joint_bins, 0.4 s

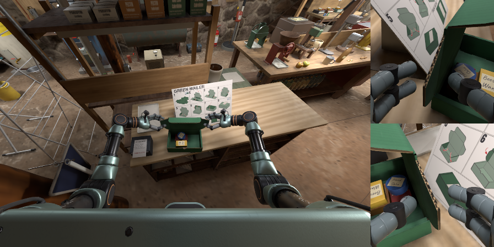R joints 19 12 76 72 -77 13, 593 -135 1017, 31 83 -47, 93 -36 0, 34, tips 0 -26 145, 12 25 147, -12 25 146. L joints 16 13 80 71 -74 16, 587 139 1015, 36 -81 -47, -91 -40 0, 34, tips 0 26 145, 12 -25 147, -12 -25 147. Torso joints 865. Base. Head 0 53. Camera 128 0 1618, 60 0 -80, 0 -100 0

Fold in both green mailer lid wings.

128 128 127 128 128 128 69 128 128 128 128 128 128 128 128 128 128 128 128 128 128 128 70 128 128 128 128 128 128 128 128 128 128 128 128 128 128 128
